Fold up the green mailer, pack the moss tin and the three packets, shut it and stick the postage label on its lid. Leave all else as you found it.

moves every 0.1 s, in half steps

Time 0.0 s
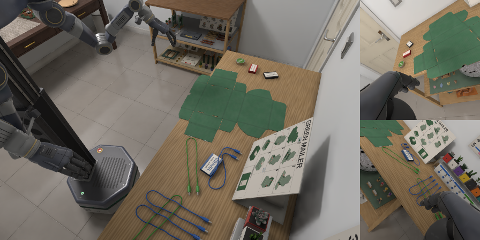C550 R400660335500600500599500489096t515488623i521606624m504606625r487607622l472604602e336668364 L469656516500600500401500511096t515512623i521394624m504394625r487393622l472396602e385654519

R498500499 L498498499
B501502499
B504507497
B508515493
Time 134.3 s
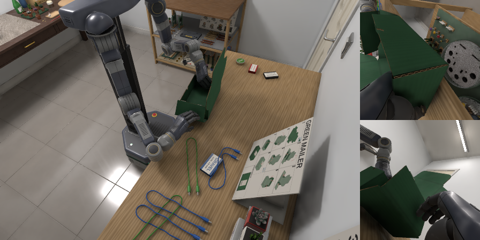C550 R506694409574548547520418553045t515517624i521577625m504577625r488577622l472579609e428685433 L535704484572568488531485594004t513454623i521434624m504435624r488437621l472435609e473696573

Ri499499500
hold
R506498513i500499500
R512494530
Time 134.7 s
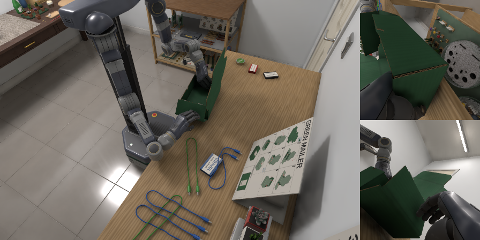C550 R506694410574548547520418553044t515517624i521576625m504577625r488577622l472579609e428686434 L535704484572568488530485594004t513454623i521435624m504435624r488437621l472435609e473696573

R515494543i501500500
R517494548
R518490546498500499500
R517484543496500500500
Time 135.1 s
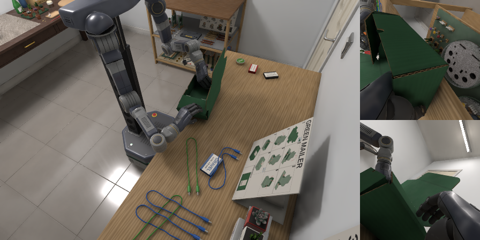C550 R510692420574549546520418554044t515517624i521577625m504577625r488577622l472579609e428689441 L535704484572568488530484594004t513454623i521435624m504435624r488437621l472435609e473696573

R514480545490500503500e487514521
R516480547480500507500
R517484543472500510500
R516490541470500512500
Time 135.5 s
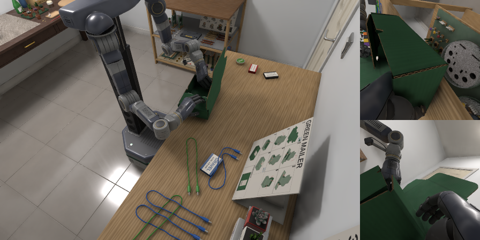C550 R513689428571560537525430566045t514516624i521577625m504577625r488577622l472579609e425692445 L535704484572568488531485594004t513454623i521434624m504435624r488437621l472435609e473696573

R511496532470500512500
R506502522467500513500
R505506515467500513500
R504508512467500513500
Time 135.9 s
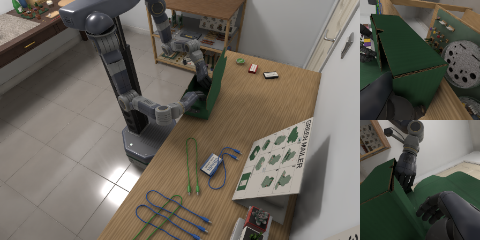C550 R515690432564574520531451581046t514516624i521577625m504577625r488577622l472579609e425692446 L535704484572568488530485594004t513454623i521435624m504435624r488437621l472435609e473696573

R504510512467500513500t502502500
R504510510467500513500
R503510510467500513500
R503512510467500513500i499500500
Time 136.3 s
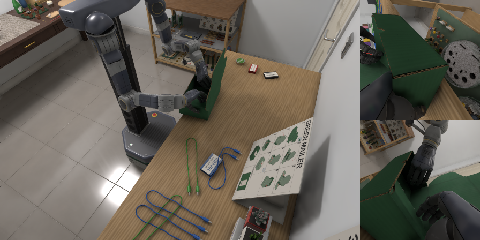C550 R515693433557582500535476591046t515516624i521577625m504577625r488577622l472579609e426692445 L535704484572568488530484594004t513454623i521435624m504435624r488437621l472435609e473696573

R503514510468500511500
R503514510467500513500
R503510510475500509500t501502500
R502504505490498504500
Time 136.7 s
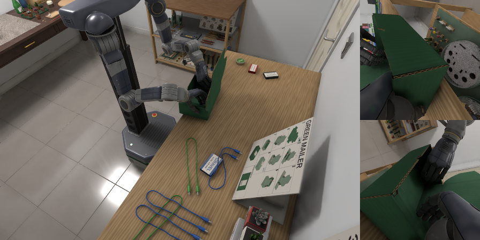C550 R515695433551585483536497593046t515516624i520577625m504577625r488577622l472579609e426692445 L535704484572568488530484594004t513454623i521435624m504435624r488437621l472435609e473696573

Rt500503500i501500500
R501500503500500500500
hold
Rt500503500
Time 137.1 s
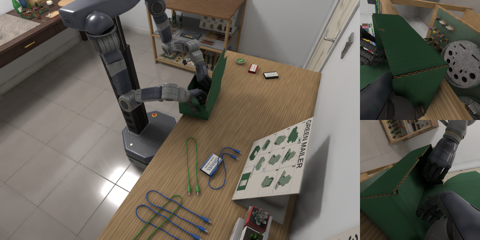C550 R515696433550585483535498593046t515516624i521577625m504577625r488577622l472579609e427692445 L535704484572568488530484594004t513454623i521435624m504435624r488437621l472435609e473696573

R499504502499502502500t500501500m500495500r500495500l500494500
R501510498499504504500
R500516496498504506500m500495500r500495500l500494500
R499518493500502506500m500495500r500495500l500496500
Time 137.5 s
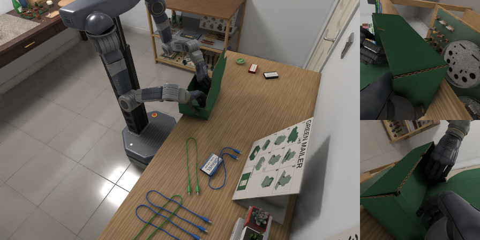C550 R515698432547586481538499593043t515516624i521577625m504572625r488572622l472573609e426692445 L535704484572568488530484594004t513454623i521435624m504435624r488437621l472435609e473696573

R498518495t500508499i500497500m500499500r500497500l500498500
R498518495501500503500i500496500
R498518495500500504500
R501518498502500505500t500505499i500496499m500497499r500497500l500497500
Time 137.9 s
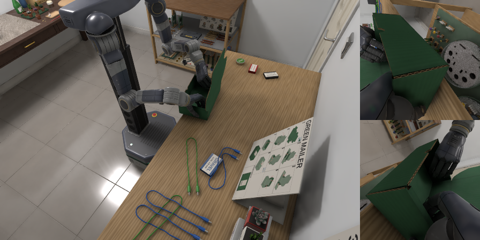C550 R514702431545588483538499593034t515524624i521574625m504571625r488570622l472571609e426692445 L535704484572568488530484594004t513454623i521435624m504435624r488436621l472435609e473696573

R502514501t500504500i500496500
Rt500504500i500496500r500497500
R499502502t501505499i500497500m500498500l500498500
Rt501507498i500496499m500497500r500498500l500498500
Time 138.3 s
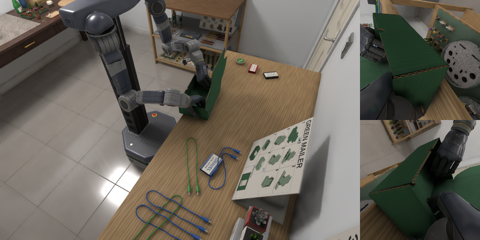C550 R514704431544588483538499593028t515526623i521571625m504568625r488566622l472568609e426692445 L535704484572568488530484594004t513454623i521435624m504435624r488436621l472435609e473696573

Rt501508498i500495499m500496500r500498500l500498500
R500500504t501509498i500495499
Rt501510498i500495499m500497499r500498500l500498500
Rt502511498m500497499
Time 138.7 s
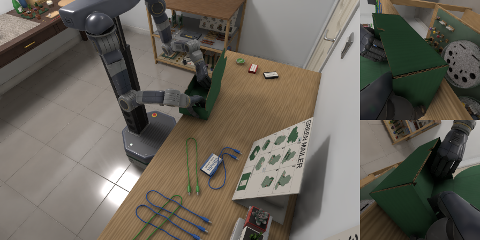C550 R514704430544588483538499593023t515528623i521567624m504565625r488564622l472566609e426692445 L535704484572568488530484594004t513454623i521435624m504435624r488436621l472435609e473696573

Rt502513497i500496499m500497499
Rt502513497i500495500m500497500r500499500l500499500
Rm500497500r500499500l500499500
Rt502508498i500499500m500498500
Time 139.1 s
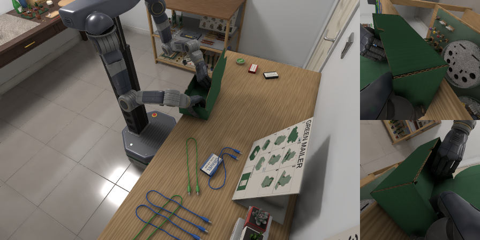C550 R514704430544588483538499593019t514530623i521564625m504563625r488563622l472565609e426692445 L535704484572568488530484594004t513454623i521435624m504435624r488437621l472435609e473696573

Rt502504499i500501500m500499500
Rt502505499
R499500504t503515496i499496499m500497499
R497498501t503521493i499492498m500496498
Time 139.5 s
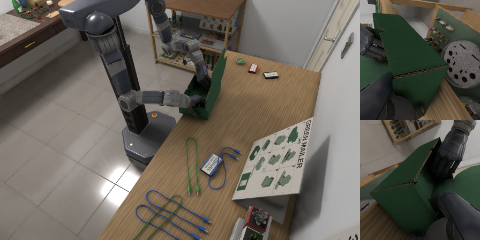C550 R514704430544588483538499593018t515531623i521564624m504563625r488562622l472564609e426692445 L535704484572568488530484594004t513454623i521435624m504435624r488436621l472435609e473696573

R498498499t503523493i500490498m500494498r500498500l500498500
R497496501t503521493i500491498m501493498r500497500l500497500
R497496501t504521492i500490497m501492498
R499496502t503522491i499489496m501491497r500496500l501497500
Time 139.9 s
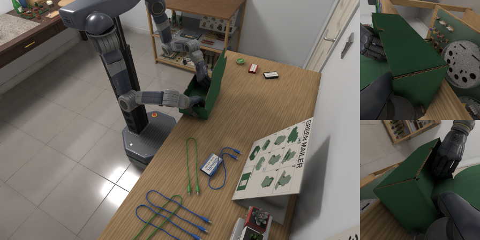C550 R513703429544588483538499593010t515536622i521561624m504560625r488560622l472562609e426692445 L535704484572568487531485594004t513454623i521435624m504435624r488436621l472435609e473696573

Rt503523491i499489496m500491497r500496498
R500498504t504522491r500496498l500498500
Rt504522491i500492498m500493498r500496499l500498500
Rt504524489i500491497m500492497r500498499l500498500
Rt504525489i500490497m500491497r500497499l500498500
R502498505500500500500t504527487i500489496m500491496r500496499l500498500
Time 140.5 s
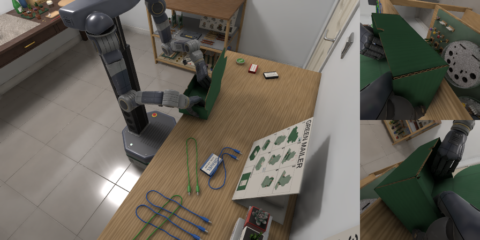C550 R513703429544588483538499593004t515538622i521557624m504557625r487558621l472558609e426692444 L535704484572568487531485594004t513454623i521435624m504435624r488437621l472435609e473696573

Rr500497499l500498500
Rm501491496
Rr501496499
Rl501498499
Rt504524489i499491497r501497499
R500498504494500493500t503519492i499494498m500493497
R500502506489500485500t503516494i500496499m500494498l500499500
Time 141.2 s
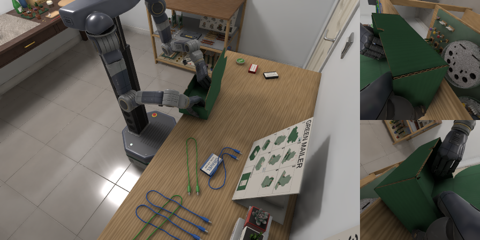C550 R513703429545587481537500593004t515538623i520557624m504557625r488557622l473557609e425692445 L535704484572568487531485594004t513454623i521435624m504435624r488437621l472435609e473696573

R500504506486500481500t502514495i500497499m500495498r500498499l500500501
R500504506484500481500t502512496i500498500
R500502504484500481500t502511497r500499500l500499500
R500502504484500481500t502510497i500499500m500496498
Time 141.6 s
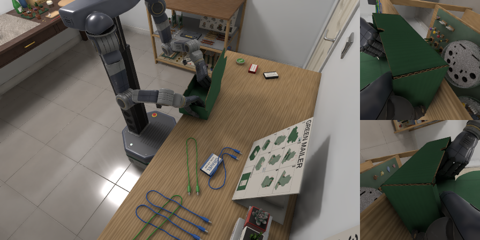C550 R513704429556578472538505592005t515537623i521558625m504557625r488557621l473557610e420695452 L535704484572568488530484594004t513454623i521435624m504435624r488437621l472435609e473696573

R500504504484498481500
R500504504486498481500
R500506504490498487500r500499499
R499514504t499510497m501497499
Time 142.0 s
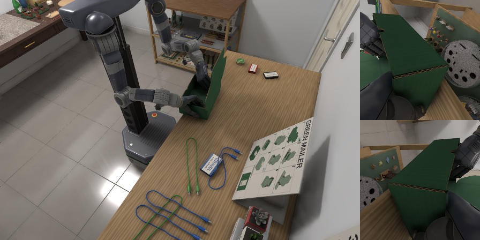C550 R513703429565568466538510592006t517537623i521558625m504556625r488556621l473556609e416697457 L535704484573567488530484594004t513454623i521435624m504435624r488437621l472435609e473696573

R501518503r500499500
R501522503t499509497r500500501
R499526502i500497499
R499530502r500499500
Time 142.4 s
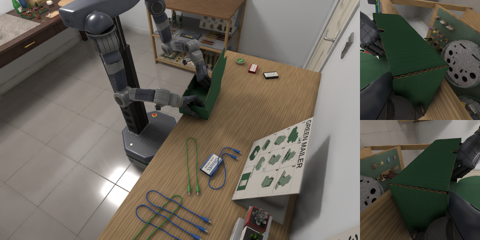C550 R513704429564569465538510592006t516536623i521558625m504556625r488556622l473556609e416697457 L535704484573568488530484594004t513454623i521435624m504435624r488436621l472435609e473696573

R499532502
R499534502r500498499
R499534502
hold
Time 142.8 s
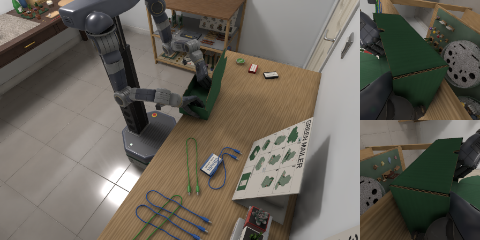C550 R513705429563570465539511591006t514535624i521557624m505556625r488555621l473556609e416697457 L535704484572568488530484594004t513454623i521435624m504435624r488436621l472435609e474696573

hold
hold
R501514498i500498499 L504504500t505473486i500512497
R503498499498496488500t503511496 L507498499t505477489i500510497m500506498r500503499
